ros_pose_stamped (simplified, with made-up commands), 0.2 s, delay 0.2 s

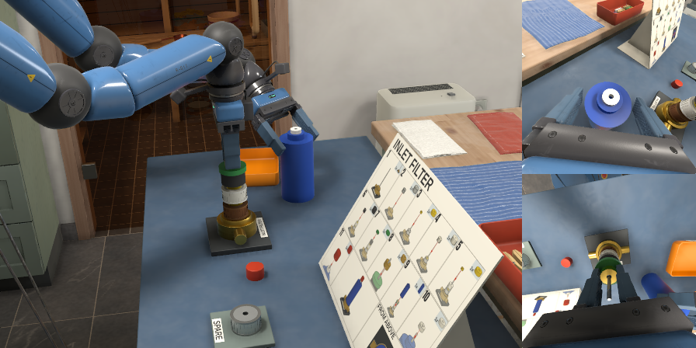R 525 138 171, 0 0 -100, -9 100 0, 28. L 665 289 131, 48 -62 -62, -79 -62 0, 90. Base. Camera 527 -1035 695, 4 90 -43, 100 -7 -5
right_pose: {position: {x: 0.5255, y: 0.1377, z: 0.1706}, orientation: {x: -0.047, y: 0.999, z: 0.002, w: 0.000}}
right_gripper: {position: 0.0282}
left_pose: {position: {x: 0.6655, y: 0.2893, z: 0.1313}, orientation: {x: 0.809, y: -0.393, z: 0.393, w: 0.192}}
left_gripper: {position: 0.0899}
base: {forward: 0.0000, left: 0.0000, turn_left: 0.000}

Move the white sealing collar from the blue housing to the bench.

right_pose: {position: {x: 0.5259, y: 0.1386, z: 0.1699}, orientation: {x: -0.477, y: 0.879, z: 0.002, w: -0.001}}
right_gripper: {position: 0.0003}
left_pose: {position: {x: 0.6451, y: 0.3157, z: 0.1412}, orientation: {x: 0.809, y: -0.393, z: 0.393, w: 0.192}}
base: {forward: 0.0000, left: 0.0001, turn_left: 0.000}
